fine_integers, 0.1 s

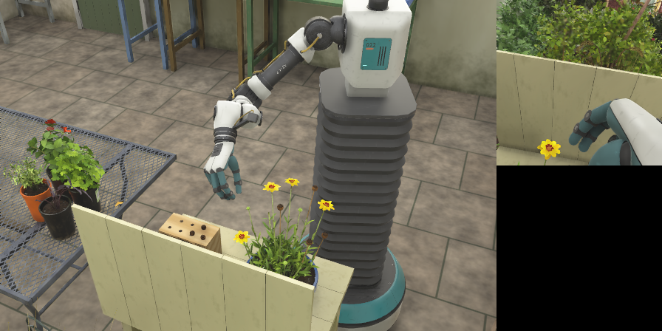R 551 -421 403, 36 37 -85, 85 -51 14, 23, tips 14 28 124, 24 66 125, 6 66 125, -10 40 66, -22 39 60. Base. Camera 1596 -292 1269, -80 -7 -59, -7 100 -2
55097,-42104,40271,-24965,-14678,-7854,2283,1444,2807,12405,2373,6570,12507,613,6610,12526,-964,4014,6572,-2169,3896,5985,0,0,0

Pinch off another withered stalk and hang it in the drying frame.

56603,-37509,43104,-23828,-15888,-7765,2276,1457,2790,12408,2371,6576,12505,611,6576,12458,-966,4005,6569,-2154,3899,5993,8,-7,1
